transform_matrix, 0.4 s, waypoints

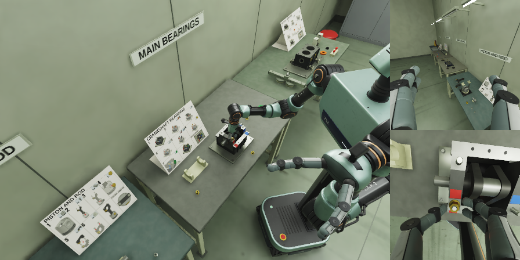R 459 -340 169, 0 0 -100, -66 -75 0, 28, tips 0 -24 145, 12 22 146, -12 21 147. L 556 350 878, 95 25 -17, 25 -97 -6, 126, tips 0 75 145, 12 -74 147, -12 -74 147. Base. Camera 756 507 1315, -5 -64 -77, -99 16 -7
right matrix: 0.749 -0.662 -0.001 0.459 -0.662 -0.749 -0.002 -0.340 0.001 0.003 -1.000 0.169; gripper: 0.028; thumb: 0.000 -0.024 0.145; index: 0.012 0.022 0.146; middle: -0.012 0.021 0.147
left matrix: 0.175 0.249 0.953 0.556 -0.014 -0.967 0.255 0.350 0.984 -0.058 -0.166 0.878; gripper: 0.126; thumb: 0.000 0.075 0.145; index: 0.012 -0.074 0.147; middle: -0.012 -0.074 0.147
base: 0.000 0.000 0.000

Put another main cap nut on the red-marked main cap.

right matrix: 0.755 -0.656 -0.002 0.455 -0.656 -0.755 -0.003 -0.347 0.000 0.003 -1.000 0.185; gripper: 0.027; thumb: 0.000 -0.022 0.146; index: 0.012 0.022 0.147; middle: -0.012 0.022 0.147
left matrix: 0.176 0.248 0.952 0.556 -0.015 -0.967 0.255 0.350 0.984 -0.059 -0.167 0.878
